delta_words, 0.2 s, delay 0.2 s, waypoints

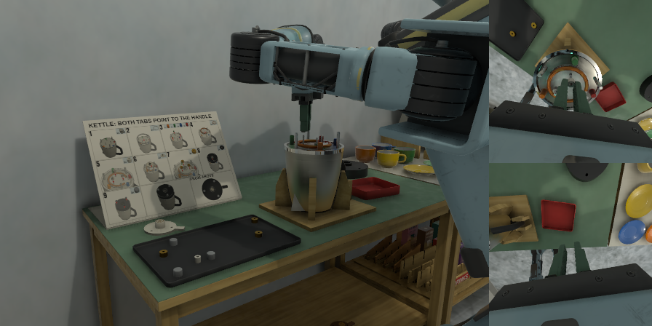R 468 98 1238, 1 100 -1, 71 0 71, 16. L 168 151 1060, 1 100 -1, 43 0 90, 12. Base. Camera 395, 0 23 97, 100 0 0

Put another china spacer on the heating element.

R right 0 L right 1 down 11 near 1 tipaway 0 close 4 B500500500
